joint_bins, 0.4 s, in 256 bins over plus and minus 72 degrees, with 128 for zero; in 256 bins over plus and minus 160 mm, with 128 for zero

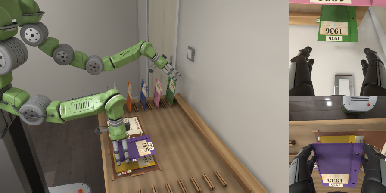R joints 12 -34 83 55 45 -126 -61, 450 -272 83, 5 0 -100, -6 100 0, 121, tips 18 -70 148, 18 67 147, -18 68 147, -18 -69 147. L joints 1 45 8 58 157 76 71, 838 220 231, 73 4 -68, -6 100 0, 126, tips 18 76 146, 18 -75 146, -18 -75 146, -18 75 146. Torso joints 793. Base. Camera 427 -989 719, 16 87 -46, 98 -19 -1

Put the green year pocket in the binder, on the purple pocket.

128 129 126 127 127 129 128 216 128 127 127 128 128 128 128 128 128 128 128 128 128 128 128 128 128 128 128 255 128 128 128 128 128 128 128 128 128 128 128 128 128 128 128 128
